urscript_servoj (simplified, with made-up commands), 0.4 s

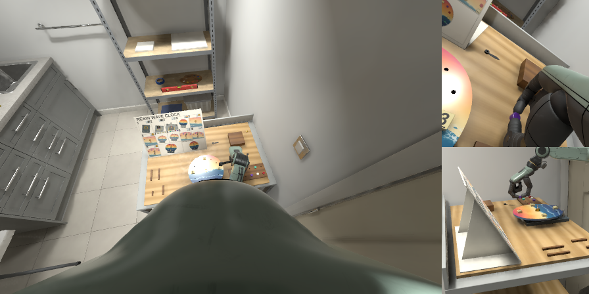R joints 18 -2 97 10 -60 -19, 552 -98 74, 0 -1 -100, 100 -3 0, 2, tips 23 41 128, 24 70 130, 8 54 76, -13 52 68. Torso joints 822. Base. Camera 99 -3 968, 53 -2 -85, -4 -100 0
servoj([0.3088, -0.0338, 1.7005, 0.1810, -1.0481, -0.3260])
rq_move(251)
set_thumb([0.023, 0.041, 0.128])
set_index([0.024, 0.070, 0.130])
set_middle([0.008, 0.054, 0.076])
set_ring([-0.013, 0.052, 0.068])
set_torso([0.822])
set_base([0.000, 0.000, 0.0000])

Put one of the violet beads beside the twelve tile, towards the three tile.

servoj([0.1171, -0.0224, 1.6813, 0.2011, -1.0368, -0.3324])
rq_move(255)
set_thumb([0.024, 0.048, 0.125])
set_index([0.026, 0.062, 0.127])
set_base([0.000, 0.000, -0.0001])
